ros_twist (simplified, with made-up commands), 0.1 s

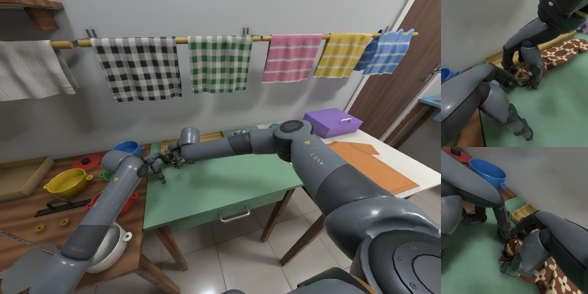R 687 32 798, -3 18 -98, 95 32 3, 59, tips 17 8 124, 27 84 125, 6 84 124, -13 41 66. L 636 80 803, -5 -37 -93, -98 19 -2, 96, tips 16 11 123, 29 -103 125, 6 -105 125, -13 -40 67. Base. Head -17 40. Camera 130 -25 1319, 73 -23 -64, -30 -95 0

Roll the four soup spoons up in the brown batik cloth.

right_twist: {linear: {x: 0.000, y: 0.000, z: 0.000}, angular: {x: 0.00, y: 0.00, z: 0.00}}
right_gripper: {position: 0.064}
right_thumb: {thumb_x: 0.008, thumb_y: -0.010, thumb_z: 0.000}
right_index: {index_x: 0.001, index_y: 0.010, index_z: 0.000}
right_middle: {middle_x: 0.000, middle_y: 0.013, middle_z: 0.000}
right_ring: {ring_x: 0.000, ring_y: 0.000, ring_z: 0.000}
left_twist: {linear: {x: 0.000, y: 0.000, z: 0.000}, angular: {x: 0.00, y: 0.00, z: 0.00}}
left_gripper: {position: 0.096}
left_thumb: {thumb_x: 0.000, thumb_y: 0.000, thumb_z: 0.000}
left_index: {index_x: -0.003, index_y: -0.014, index_z: -0.001}
left_middle: {middle_x: 0.000, middle_y: 0.000, middle_z: 0.000}
left_ring: {ring_x: 0.000, ring_y: 0.000, ring_z: 0.000}
cmd_vel: {linear: {x: 0.000, y: 0.000}, angular: {z: 0.00}}
head: {pan: 0.00, tilt: 0.00}
